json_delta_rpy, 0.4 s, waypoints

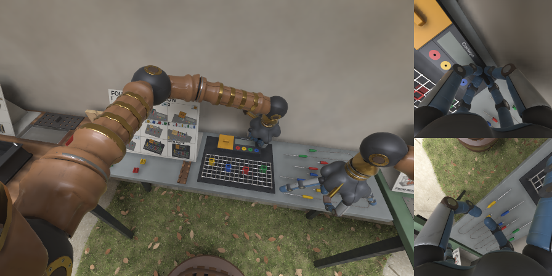R 437 -350 128, 0 0 -100, 100 1 0, 15, tips 0 -18 163, 146 0 158, 0 18 163, -146 0 158. L 726 -141 63, 30 -1 -96, 94 20 29, 11, tips 0 17 179, 16 1 178, 0 -14 177, -15 0 178. Base. Camera 112 9 765, 63 11 -77, 17 -99 0

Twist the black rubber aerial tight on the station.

{"right": {"position": {"x": 0.3, "y": -0.1, "z": -0.3}, "thumb": {"thumb_x": 0.0, "thumb_y": 0.0, "thumb_z": 0.1}, "index": {"index_x": 0.7, "index_y": 0.0, "index_z": -0.1}, "middle": {"middle_x": 0.0, "middle_y": 0.6, "middle_z": 0.2}, "ring": {"ring_x": -0.7, "ring_y": 0.0, "ring_z": -0.1}}, "left": {"position": {"x": 0.1, "y": 0.7, "z": 0.1}, "rotation": {"roll": 0.3, "pitch": -0.4, "yaw": 0.3}, "thumb": {"thumb_x": 0.0, "thumb_y": 1.0, "thumb_z": 0.0}, "index": {"index_x": 0.8, "index_y": -0.1, "index_z": -0.3}, "middle": {"middle_x": 0.1, "middle_y": -0.5, "middle_z": 0.2}, "ring": {"ring_x": -0.6, "ring_y": 0.3, "ring_z": 0.2}}, "base": {"forward": -0.1, "left": 0.2, "turn_left": 0.0}}
